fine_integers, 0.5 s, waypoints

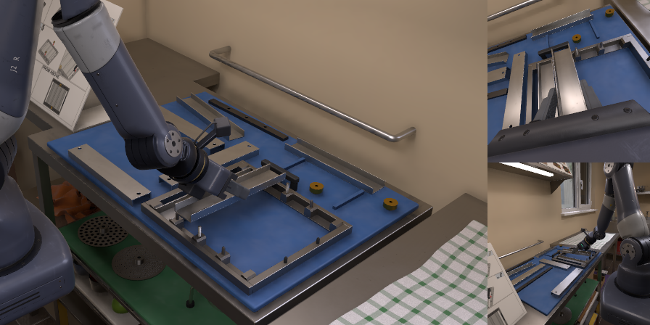R 447 -159 79, 76 1 -64, 2 -100 0, 43. Base. Camera -200 -845 694, 60 61 -51, 73 -68 5
44671,-15874,7883,-28440,-291,-13215,4314,0,0,0

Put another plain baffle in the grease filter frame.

44818,-16009,6483,-28487,-260,-13255,3217,-3,7,14
